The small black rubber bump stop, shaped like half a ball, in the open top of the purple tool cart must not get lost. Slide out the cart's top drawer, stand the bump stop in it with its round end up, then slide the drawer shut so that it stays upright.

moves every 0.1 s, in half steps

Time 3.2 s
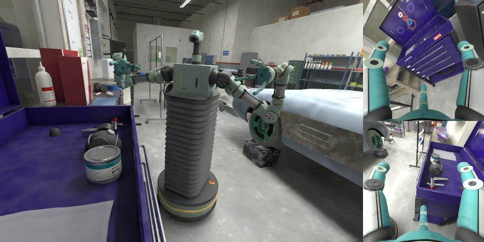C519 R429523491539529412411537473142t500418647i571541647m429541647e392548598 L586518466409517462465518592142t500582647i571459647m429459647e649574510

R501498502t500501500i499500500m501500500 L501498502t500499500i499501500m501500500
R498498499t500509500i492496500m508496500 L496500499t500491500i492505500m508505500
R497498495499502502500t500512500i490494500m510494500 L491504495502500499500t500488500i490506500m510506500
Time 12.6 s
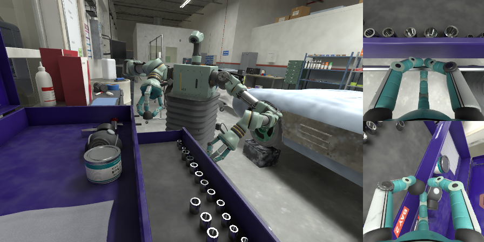C519 R477552411497563422412461472031t500473646i516509644m477512646e434518512 L541600414431569478441464573007t500510646i509496645m486493647e631567477

R579598501500484500500 Lm506503497
R564586503500488500500t500504499m506495498e532568480 Lt500498498i499499499m506502497e497500497
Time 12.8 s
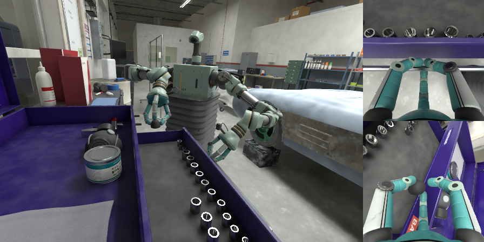C519 R482558411500563422413461469031t500473646i516509644m477512646e437524510 L542600414431569478441464573007t500510646i509496645m486493647e631567477

R547562502500490500500 Lt500498499i499499500
R531540502 Lm505502497
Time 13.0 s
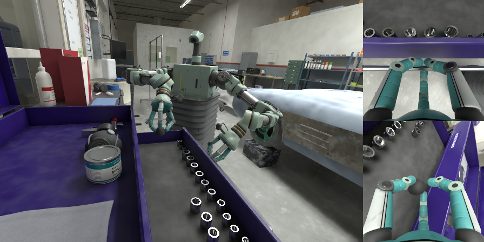C519 R488567410503563422415461465031t500473646i516509644m478513646e439528509 L542600414431569478441464573008t500510646i509496644m486493647e631567477

R518520503 Lt500495498i496501498m508504496
Lm509504496
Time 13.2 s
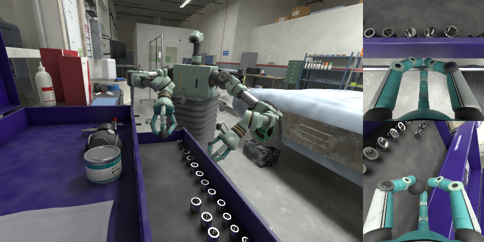C519 R490569410504563422415461464031t500473646i516509644m478513646e440530508 L542600414431569478441464573008t500510646i509496645m486493647e631567477

Lm508504496
Lt500496498i497500499m508503496
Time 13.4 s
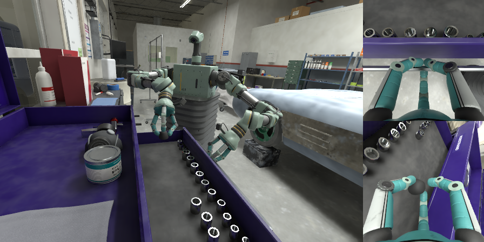C519 R490570410504563422415461464031t500473646i516509644m478513646e440531508 L542600414431569478441464573007t500510646i509496644m486493647e631567477

Lt500497498i498500499m507503496
Lt500497499m507503497
Li498499500m506503497
Rt500505498m504494498 Li498500499m507503496
R497496503
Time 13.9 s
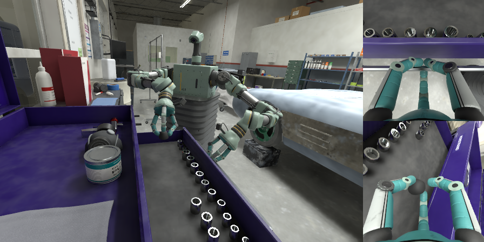C519 R490570410504563422415461464031t500473646i516509644m478513646e440531508 L542600414431569478441464573007t500510646i509496645m486493647e631567477

Lt500498498i499499499m506502497
Lt500498499i500499500m505502498
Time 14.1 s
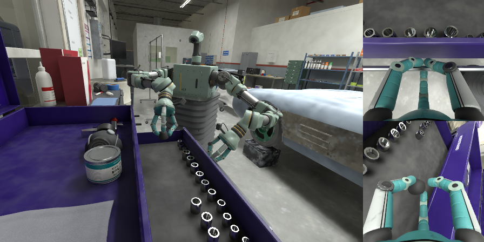C519 R490570410504563422415461464031t500473646i516509644m478513646e440531508 L542600414431569478441464573008t500510646i509496644m486493647e631567477

Lt500499499
Lt500496498i497500499m508504496
R499496504 Li496501499
Li496501498
R497502503
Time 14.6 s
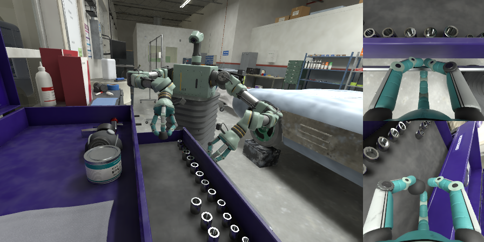C519 R490570410504563422415461464031t500473646i516509644m478513646e440531508 L542600414431569478441464573007t500510646i509496644m486493647e631567477

R495512503
R489536501500502500500 Li498500499
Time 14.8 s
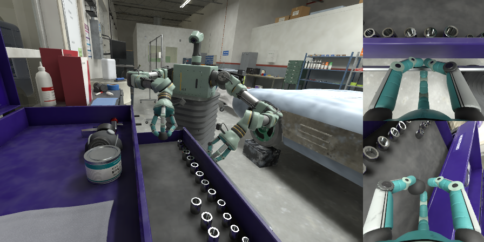C519 R490571410504563422415461464031t500473646i516509644m478513646e440531509 L542600414431569478441464573007t500510646i509496644m486493647e631567477

R484564498499504502500
R480588497
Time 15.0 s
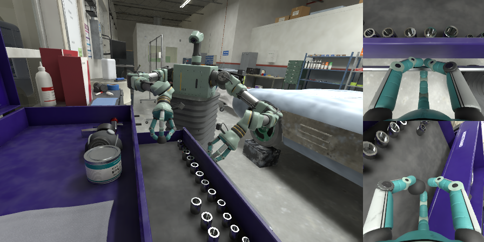C519 R488576410503563422415461465031t500473646i516509644m478513646e440534509 L542600414431569478441464573007t500510646i509496644m486493647e631567477

R480602497499504502500 Li497500499
R482606497500504500500
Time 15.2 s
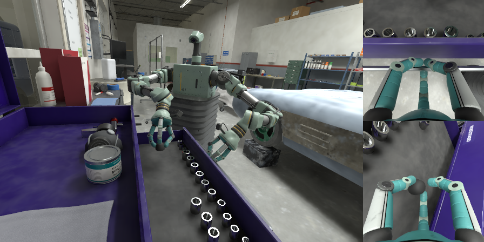C519 R487585409502563422415461466031t500473646i516509644m478513646e440539509 L542600414431569478441464573007t500510646i509496644m486493647e631567477

R486598498
R492586500
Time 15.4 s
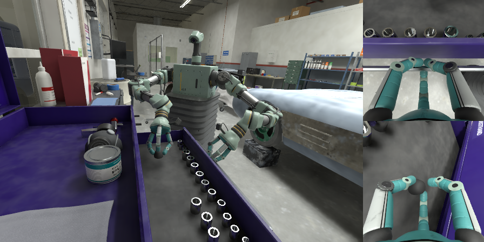C519 R485593409502563422414461466031t500473646i516509644m478513646e441544509 L542600414431569478441464573007t500510646i509496644m486493647e631567477

R495570503m503493497
R497552503
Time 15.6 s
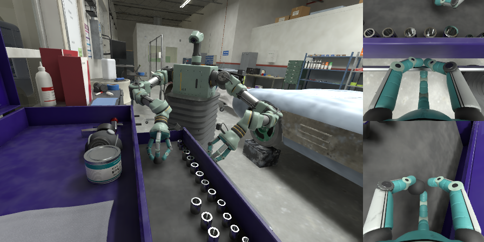C519 R485599408502563422414461466031t500473646i516509644m478513646e442549510 L542600414431569478441464573007t500510646i509496644m486493647e631567477

R499534504
R499520504t500503499m502497499
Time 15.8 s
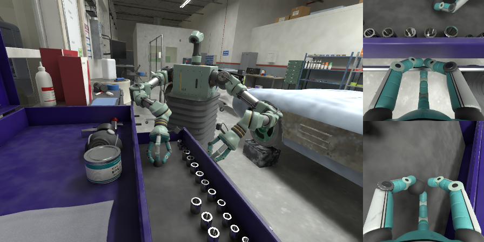C519 R485602408501563422414461467032t500473646i516509644m477512646e443551510 L542600414431569478441464573007t500510646i509496644m486493647e631567477

Rt500501500m501501500
R501500504t500499500i501501500m499501500
